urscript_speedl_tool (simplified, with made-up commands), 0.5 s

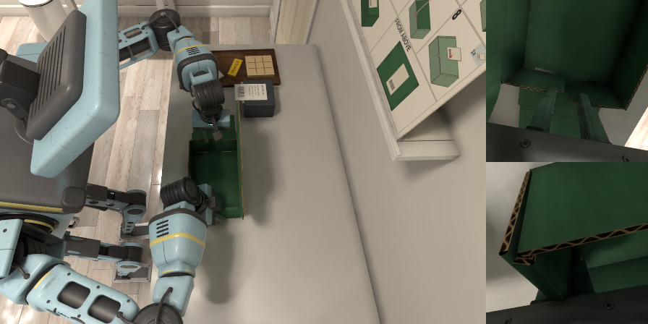R -40 877 301, 46 89 5, -6 -2 100, 14. L -72 822 543, 0 100 0, -100 0 -6, 29. Base. Camera 898, 3 87 48, 100 -3 0

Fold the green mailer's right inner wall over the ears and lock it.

right: speedl(in_tool([-0.011, 0.003, -0.021, -0.01, 0.00, 0.00]), a=5)
right: rq_move(234)
left: speedl(in_tool([0.000, 0.000, 0.000, 0.00, 0.00, 0.00]), a=5)
left: rq_move(182)
set_base([0.000, 0.000, 0.000])
